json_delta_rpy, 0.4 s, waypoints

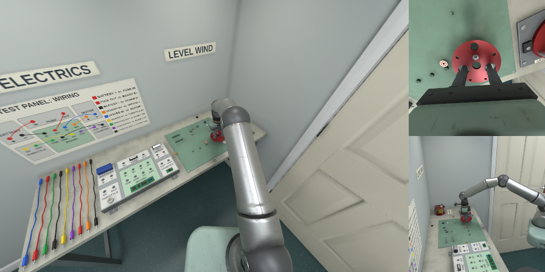R 678 81 52, -10 -9 -99, 28 -96 6, 44. Head 2 45. Camera 13 153 719, 70 3 -71, 4 -100 0

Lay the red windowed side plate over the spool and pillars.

{"arm": {"position": {"x": 23.3, "y": -37.1, "z": 28.6}, "rotation": {"roll": 0.7, "pitch": -4.7, "yaw": -35.0}, "grip": 0.31}}
